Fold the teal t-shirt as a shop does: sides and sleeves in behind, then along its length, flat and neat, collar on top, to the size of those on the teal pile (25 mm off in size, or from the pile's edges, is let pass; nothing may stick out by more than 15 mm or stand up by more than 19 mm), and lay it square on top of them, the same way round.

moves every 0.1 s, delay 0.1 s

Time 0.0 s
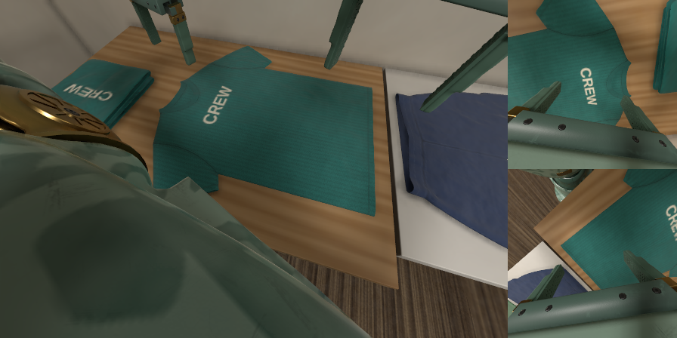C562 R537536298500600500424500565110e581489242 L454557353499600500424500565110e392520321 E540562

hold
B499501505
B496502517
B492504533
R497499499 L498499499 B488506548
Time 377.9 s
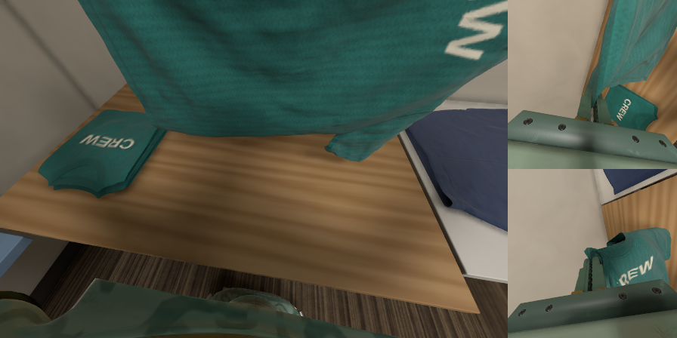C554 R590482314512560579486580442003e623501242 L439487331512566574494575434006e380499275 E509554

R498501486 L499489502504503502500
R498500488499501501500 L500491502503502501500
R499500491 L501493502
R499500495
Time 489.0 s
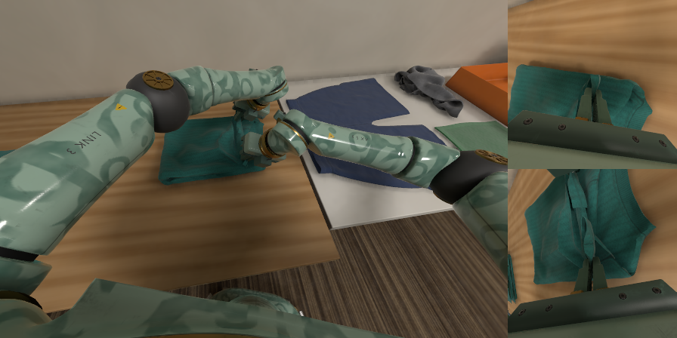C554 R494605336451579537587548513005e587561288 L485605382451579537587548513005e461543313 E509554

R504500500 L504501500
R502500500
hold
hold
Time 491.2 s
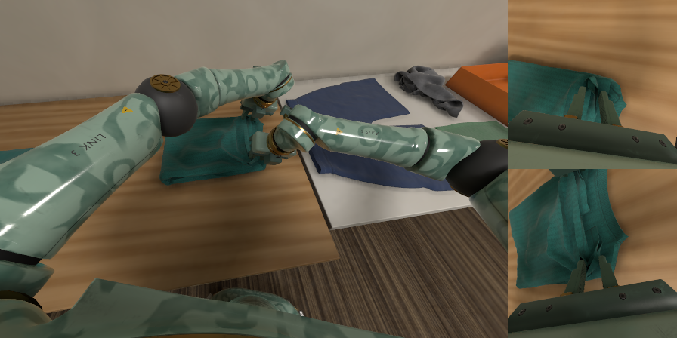C554 R503605337463584539593534514025e589556288 L494605383462584538593535515025e464544312 E509554

R515499502501500494503 L516498502501500494503
R514499501501500493500 L514498502501500494500
R512498501501500493503 L512498501501500494503
R507496501500500494500 L507497501501500494500
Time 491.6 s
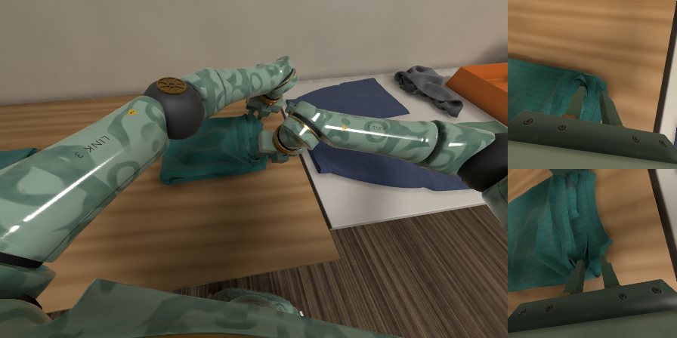C554 R509604338471587540596525515031e591552289 L500605384470587539595526515031e467544310 E509554

R503494500500500495507 L504495500501500495506
R501491499501500495500 L502490500501500495500
R501486499501500495506 L500485500501500495506
R500481499501500496500 L499480500501500496500
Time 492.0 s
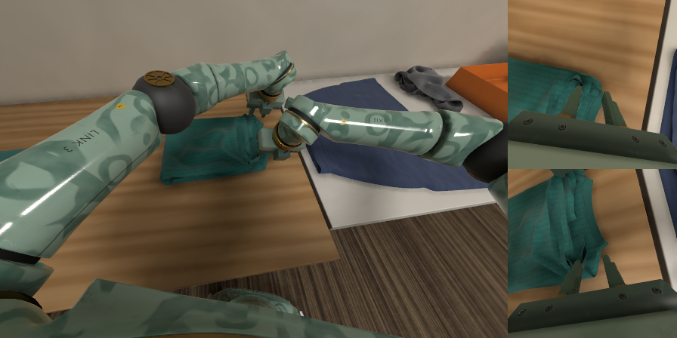C554 R510601338478588541597518515044e590548290 L501602385477589540597518515043e464542312 E509554

R499478499501500496504 L499478499501500496504
R498478499500500496500 L499478499501500496500
R497480499500500496500 L498480499500500497500
R498485500 L498484499500500498500
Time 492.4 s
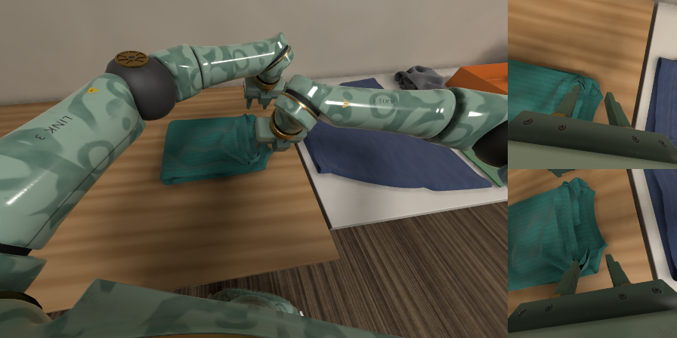C554 R510593338483589541598512515048e588540292 L501593385482589542598512515047e457537314 E509554

R499489500501500498500 L499488499500500498500
R499494499 L499493499
R499497499500500500503 L499498499500501500503
hold
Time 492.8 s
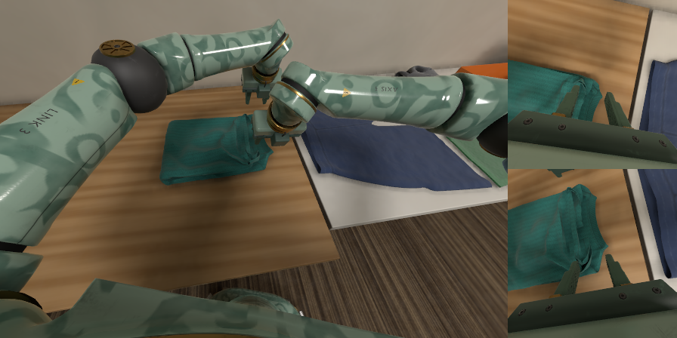C554 R509589338485589542598509515048e586536292 L501589385484590542598510515047e454534315 E509554

L500500500500500500500
hold
R500500499 L500499499
hold
hold
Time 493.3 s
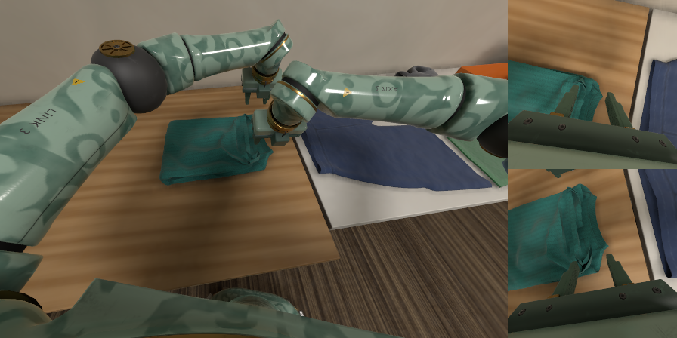C554 R510589338485589542598510515051e586536292 L501589385484590542598510515050e454534315 E509554

hold
R497500500500500499496 L496500498500500499497
R493501500499500499492 L492501497499500499492
R488503499498500498495 L488502497499500498500
R484504499498500497492 L486504495498500497492
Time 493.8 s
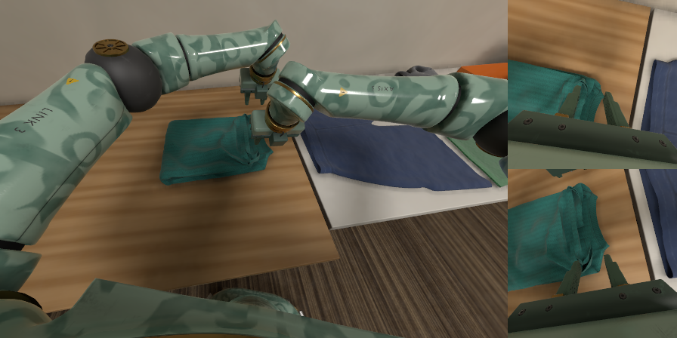C554 R508589338486590541598509515043e584536293 L499590384485590541598510515042e451534315 E509554

R481505499498500496492 L482506494497500496500
R479506499497500496492 L479507494497500496492
R479508499497499496500 L480507494497500496500
R480509498497499496492 L481508494497499496492
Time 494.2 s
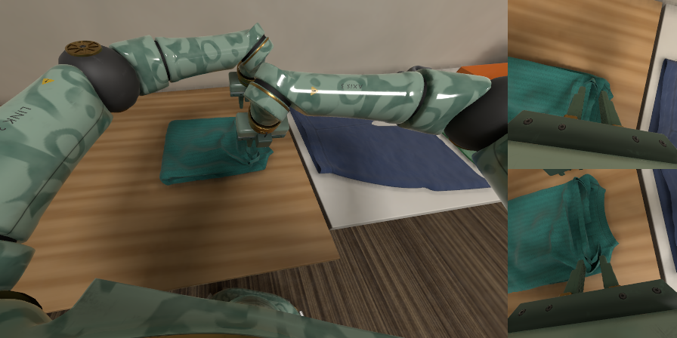C554 R501592338490592538599505514027e574536296 L492592382490592538599505514026e441535316 E509554

R482509497497500496500 L483508495497499495500
R483509497497500496495 L483509496497500495496
R484509498498500495500 L484510497498500495500
R485510497499500495496 L485510497498500495495
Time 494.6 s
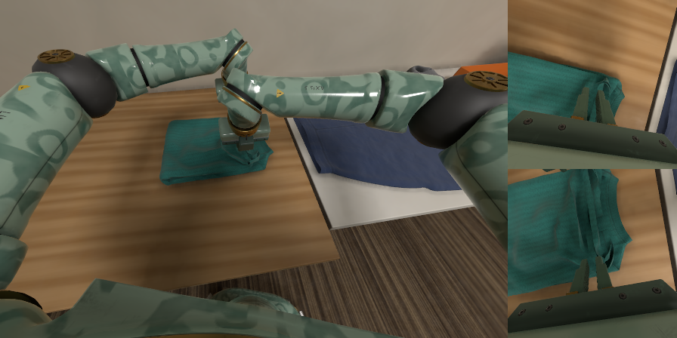C554 R493596338496594533599499515014e563536297 L484596380496594534599499515014e430538316 E509554

R487510497499500495500 L487511497498500495500
R490512497499500495500 L490511498499500495500
R495512498499500495500 L494513499499500495500
R499512499499500495500 L499512500499501495500
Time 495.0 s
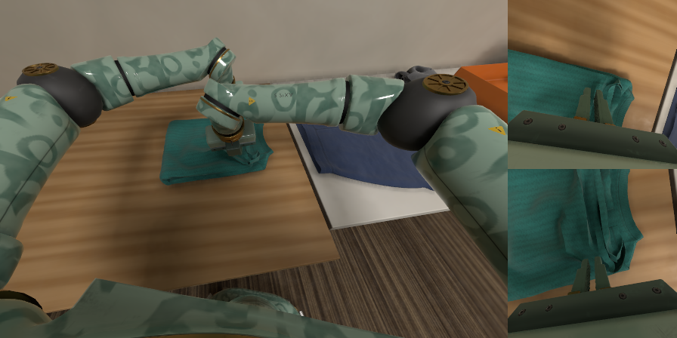C554 R487601337503595531599492515010e553537297 L478601379503595532599492515009e422542315 E509554

R502511500499500496500 L502511500499501496500
R502510500499500497503 L503510500499500497500
R503508500500501498497 L503508499499500498500
R502506500500500499496 L503505499
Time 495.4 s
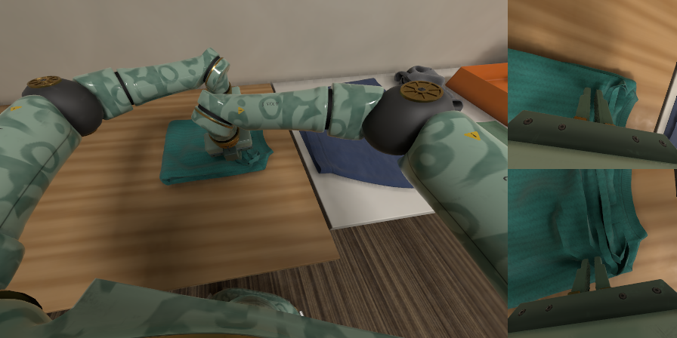C554 R487606337509595529598486515014e549539297 L478606379509595530598486515009e421546314 E509554

L502502499500500499500
R501500499500500500497
hold
R500499500500500500508
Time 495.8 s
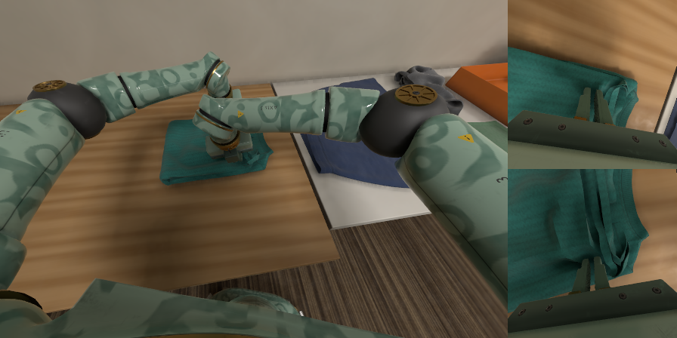C554 R488607337510595529598485515001e548540297 L479608379510595529598485515009e421547314 E509554

hold
hold
R500500499 L500499500
hold
hold
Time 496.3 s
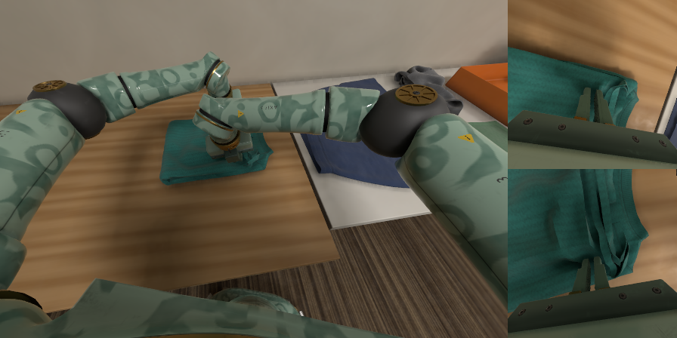C554 R488608337510595529598485515008e548540297 L479608379510595529598485515009e421547314 E509554

hold
R502499500 L501500500
R503499500 L503500500
R505500500 L505500500
R506500500 L506500500
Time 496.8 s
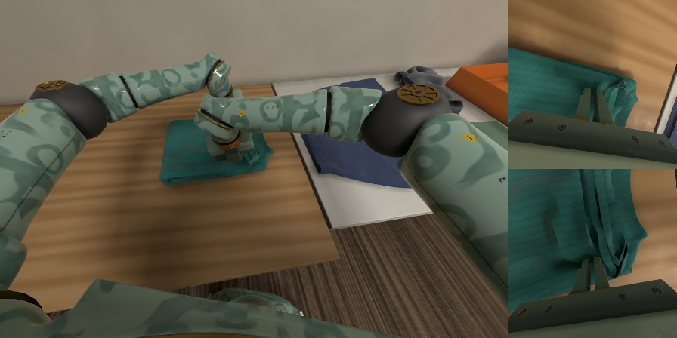C554 R489607337510595529598485515008e549540297 L480608380510595529598485515009e422547314 E509554

R509500501 L508500500
R510500501 L510500501500500500497
R511501501 L511500501
R512501501501501500500 L512500501501501500507
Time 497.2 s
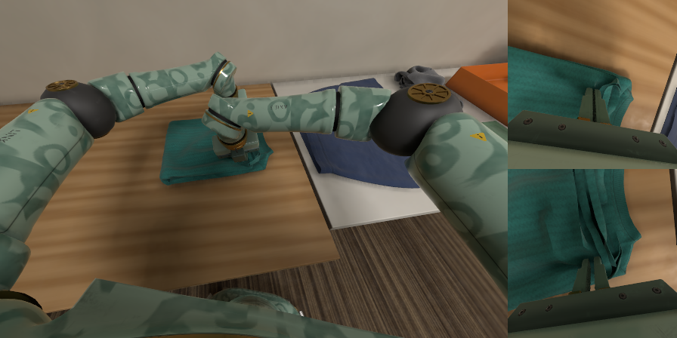C554 R492608337510595529598485515008e552540297 L484608380510595529598485515002e425547315 E509554

R513501501 L513501501
R514500502 L513501502500500500497
R514500502 L514500502
R514500502 L514500502500500500507
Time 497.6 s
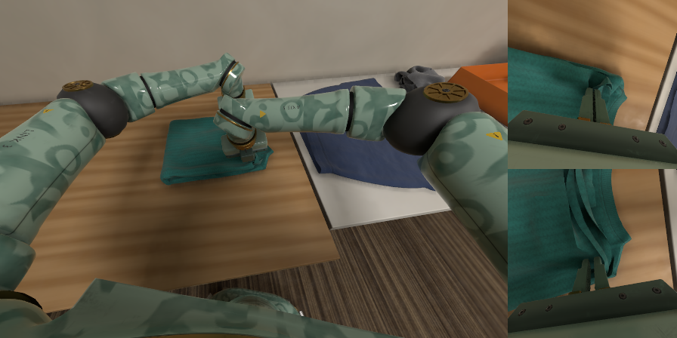C554 R498608338510595530598485514008e557540297 L489609381510595529598485514001e430548315 E509554

R513500502 L514500501
R513500502 L513500501
R513500502 L513499502501500500500
R513500502501500500500 L513499502
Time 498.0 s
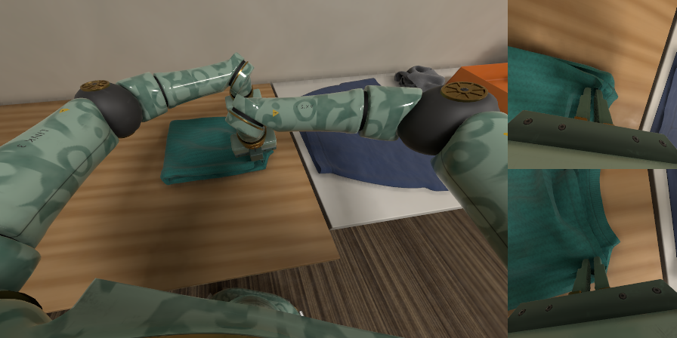C554 R504609339510595530598485514008e563539297 L495609382510595529598485514008e437548316 E509554

R512499501 L513499501502499500500
R512498501501500500500 L511499501
R510496501502499501500 L510496501502500501500
R508493501502499502500 L508493500502500502500
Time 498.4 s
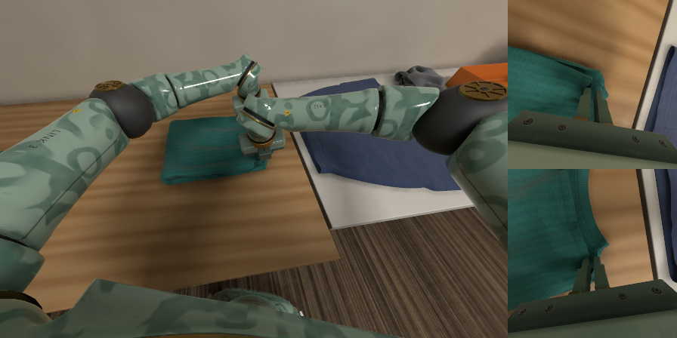C554 R509608340510594531598485514008e568539297 L500609383510594531598485515008e442548316 E509554

R506488500502500502500 L506488500502500503500
R503484500502500503508 L503484500502499503508
R501481500502500503500 L501480500502500503500
R499480500502500503507 L499480499502500503507
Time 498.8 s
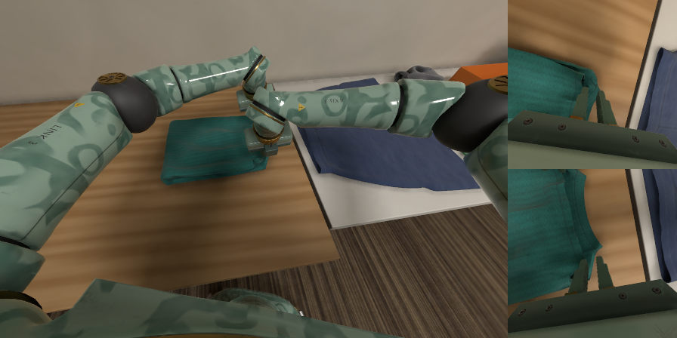C554 R511603340506594534598489514016e573537296 L502604383506594534598488515016e445545316 E509554

R498478500502500503500 L498477499503500503500
R498477499502500503504 L498476499503500503504
R498477498502500503500 L498477499502500503500
R498480499502500503503 L497480499501499503500
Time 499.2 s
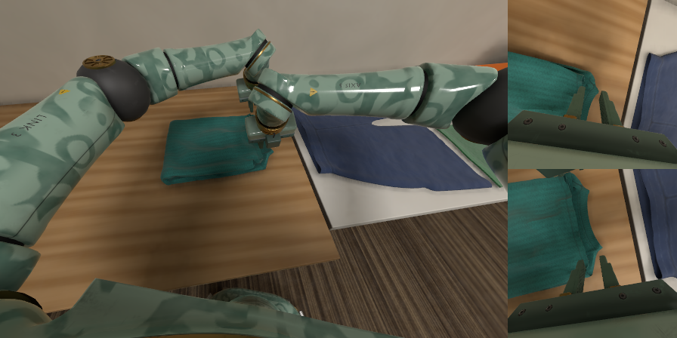C554 R510594340502593537599493514027e576533295 L502594383502592538599492514027e445539316 E509554

R498485499 L497485499501499502500
R498488499501499501500 L498488499501500501500
hold
R499498499 L500497499500500501503
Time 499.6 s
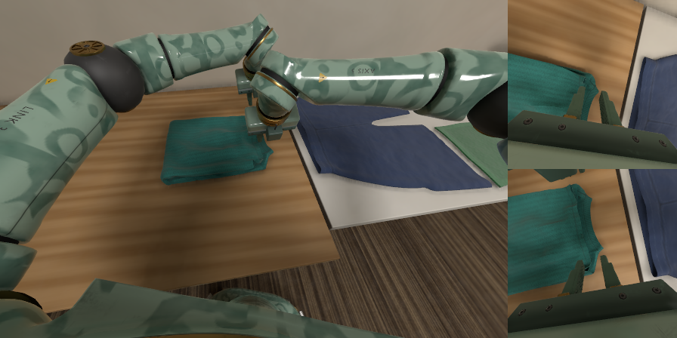C554 R510588340499592539599495515030e577529295 L501588383499592539599495515027e444535316 E509554

L500499500
hold
hold
hold
B501497499
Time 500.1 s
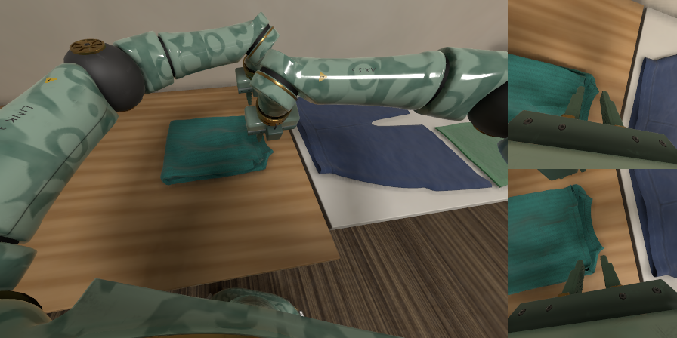C554 R509588340499592539599495515030e577529295 L501588383498592539599495515030e445534316 E509554

B505487496
B509476492
B511469490
R503500500 B510471491
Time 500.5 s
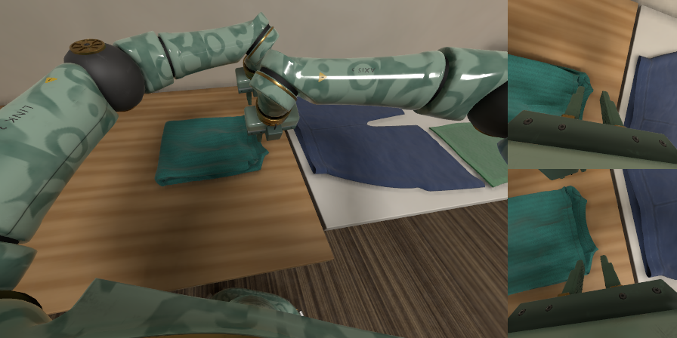C554 R510588340499592539599494515030e578529295 L501588383499592539599495515030e445534316 E509554

B507481494
hold
hold
hold
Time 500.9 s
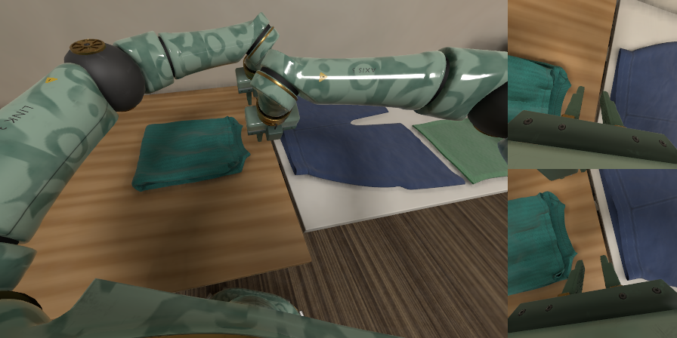C554 R509588340499592539599495515030e577529294 L500588383498592539599496515030e444534316 E509554

hold
hold
hold
hold
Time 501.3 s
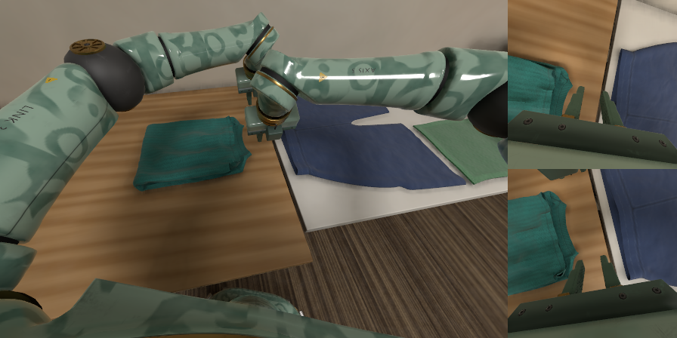C554 R509588340499592539599495515030e577529295 L501588383498592539599495515030e445534316 E509554

R499500499500502500500 L498500499500498499500
R498501498499504501500 L497501499499496499500
R495502498499506502500 L495501500498493498500
R494502498499509502503 L493501500497491498503
